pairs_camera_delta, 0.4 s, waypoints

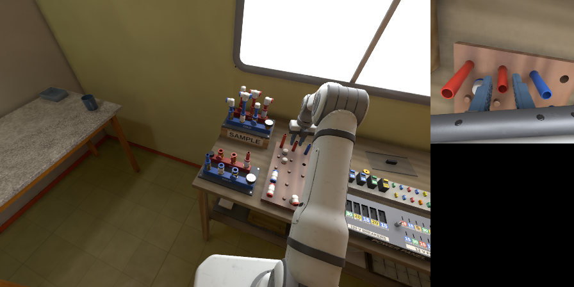R 395 -4 961, 0 70 72, 99 10 -10, 29. Base. Camera 743, 0 -70 -72

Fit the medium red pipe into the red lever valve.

position x=+0 y=+0 z=+0 grip=-29 | base forward=+0 left=+0 turn_left=+0.0
